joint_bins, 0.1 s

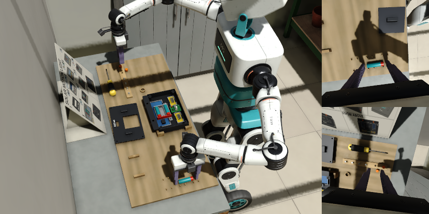R joints 96 41 -96 71 -85 89 26, 567 -294 985, 1 0 -100, 8 -100 0, 37. L joints 81 79 -92 110 -95 81 -54, 393 402 896, 0 0 -100, -100 -8 0, 80. Torso joints 394. Base. Camera 665 1165 2312, -13 -63 -76, -98 20 0

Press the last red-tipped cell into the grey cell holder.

128 128 128 128 128 128 128 74 128 128 128 128 128 128 128 79 128 128 128 128
